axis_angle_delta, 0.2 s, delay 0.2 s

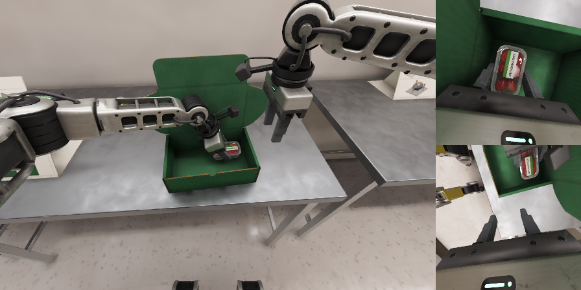R 417 -131 203, 0 0 -100, 99 11 0, 50. L 493 -25 38, 17 -40 -90, -98 -14 -12, 58. Base. Head 0 48. Camera 119 0 477, 67 0 -74, 0 -100 0

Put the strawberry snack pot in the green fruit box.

right position: 0.0 0.0 0.0
left position: 0.1 0.0 -0.5; rotation: -0.39 -0.91 -0.14 0.1; gripper: 5.5
base: 0.0 0.0 0.0
